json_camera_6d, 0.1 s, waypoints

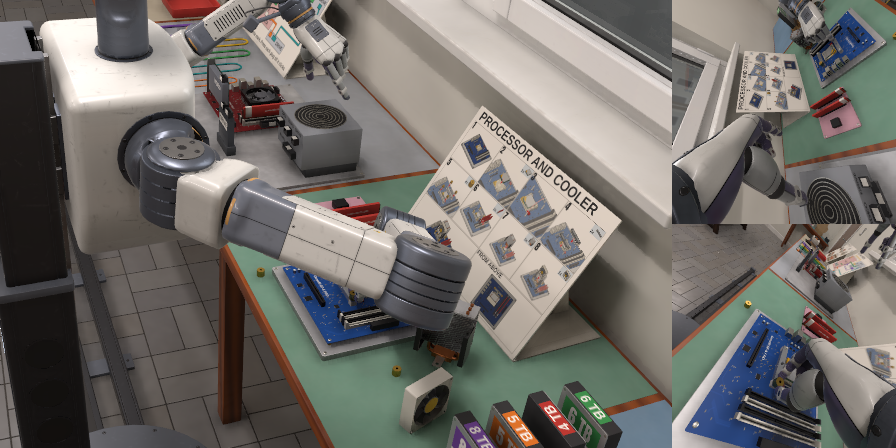R 33 119 1539, -8 83 56, -31 -55 77, 2, tips 11 34 124, 16 58 126, 6 44 64, -10 42 57, -22 41 52. L -17 -287 1785, 17 66 73, -68 -46 57, 65, tips 15 7 124, 15 -101 125, 6 -44 74, -10 -40 66, -21 -39 60. Camera 1008, 8 -82 -56
{"right": {"position": [0.033, 0.119, 1.539], "rotation": [-0.948, 0.104, -0.299, -0.305, -0.553, 0.775], "gripper": 0.002, "thumb": [0.011, 0.034, 0.124], "index": [0.016, 0.058, 0.126], "middle": [0.006, 0.044, 0.064], "ring": [-0.010, 0.042, 0.057], "little": [-0.022, 0.041, 0.052]}, "left": {"position": [-0.017, -0.287, 1.785], "rotation": [-0.712, 0.594, -0.375, -0.683, -0.458, 0.569], "gripper": 0.065, "thumb": [0.015, 0.007, 0.124], "index": [0.015, -0.101, 0.125], "middle": [0.006, -0.044, 0.074], "ring": [-0.010, -0.040, 0.066], "little": [-0.021, -0.039, 0.060]}}

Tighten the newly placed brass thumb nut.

{"right": {"position": [0.031, 0.120, 1.537], "rotation": [-0.945, 0.114, -0.306, -0.317, -0.549, 0.773], "gripper": 0.009, "thumb": [0.012, 0.028, 0.124], "index": [0.015, 0.065, 0.125], "middle": [0.006, 0.044, 0.066], "ring": [-0.011, 0.042, 0.058], "little": [-0.021, 0.041, 0.053]}, "left": {"position": [-0.018, -0.287, 1.784], "rotation": [-0.711, 0.596, -0.372, -0.682, -0.459, 0.569], "gripper": 0.064, "thumb": [0.015, 0.007, 0.124], "index": [0.015, -0.101, 0.125], "middle": [0.006, -0.044, 0.074], "ring": [-0.010, -0.040, 0.066], "little": [-0.021, -0.039, 0.060]}}
